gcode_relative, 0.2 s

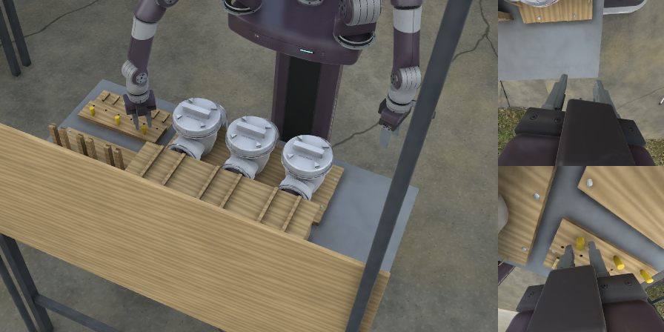R 419 -375 60, -1 0 -100, 65 -76 -1, 30. L 319 393 250, 1 0 -100, -97 23 -1, 51. Base. Camera 1640 502 1559, -61 -25 -76, -41 91 3

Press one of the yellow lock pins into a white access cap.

T1 G91 G1 X0.1 Y0.0 Z-7.2
